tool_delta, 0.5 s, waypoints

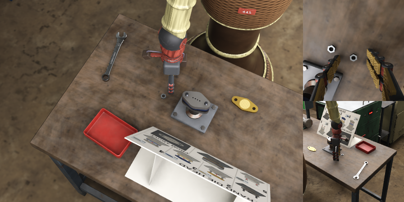R 38 1330 690, 0 100 0, 6 0 100, 66. Camera 1356, -2 91 42, 100 2 0

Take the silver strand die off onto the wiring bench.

R494494388500500519500
